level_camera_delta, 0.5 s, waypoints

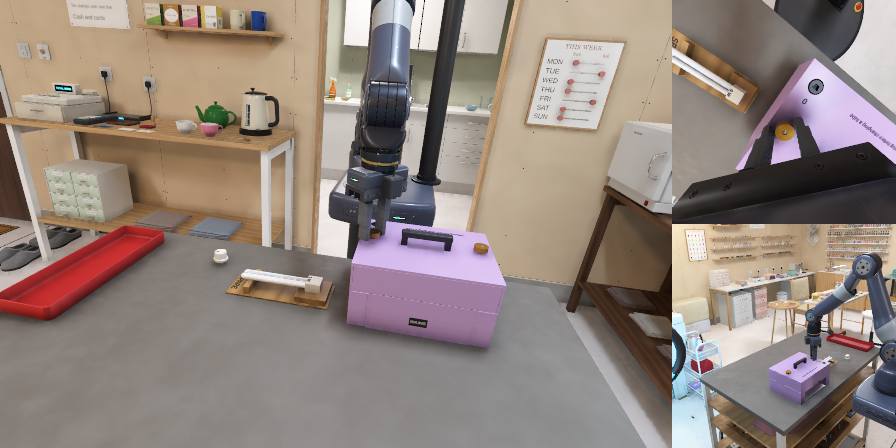R 85 282 642, 0 100 1, 76 -1 65, 32. Base. Camera 1290, 2 39 92, 100 -6 0

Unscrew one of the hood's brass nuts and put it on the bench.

R500500500500535501487 B500500500
